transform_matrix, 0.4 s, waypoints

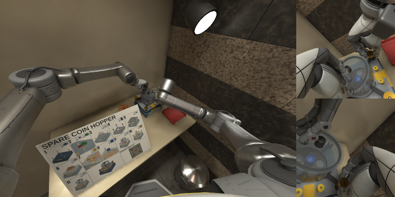R 662 -198 110, 1 0 -100, 98 -21 1, 18, tips 15 31 134, 26 64 136, 6 66 136, -11 59 131. L 675 -72 166, 1 -1 -100, -68 73 -2, 10, tips 16 -36 135, 25 -61 134, 6 -62 134, -11 -64 131. Base. Head -10 44. Camera 133 -13 648, 71 -12 -70, -17 -99 0
right matrix: 0.206 0.979 0.007 0.662 0.979 -0.206 0.001 -0.198 0.002 0.007 -1.000 0.110; gripper: 0.018; thumb: 0.015 0.031 0.134; index: 0.026 0.064 0.136; middle: 0.006 0.066 0.136; ring: -0.011 0.059 0.131
left matrix: -0.731 -0.682 0.009 0.675 -0.682 0.731 -0.012 -0.072 0.002 -0.015 -1.000 0.166; gripper: 0.010; thumb: 0.016 -0.036 0.135; index: 0.025 -0.061 0.134; middle: 0.006 -0.062 0.134; ring: -0.011 -0.064 0.131
base: 0.000 0.000 0.000
head: -0.168 0.768

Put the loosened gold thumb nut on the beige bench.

right matrix: 0.206 0.979 0.005 0.664 0.979 -0.206 0.001 -0.198 0.002 0.005 -1.000 0.117; gripper: 0.003; thumb: 0.017 0.050 0.128; index: 0.024 0.053 0.132; middle: 0.006 0.057 0.132
left matrix: -0.729 -0.684 0.000 0.675 -0.684 0.729 0.002 -0.071 -0.001 0.001 -1.000 0.152; gripper: 0.001; thumb: 0.019 -0.051 0.131; index: 0.026 -0.070 0.137; middle: 0.006 -0.067 0.137
head: -0.169 0.770
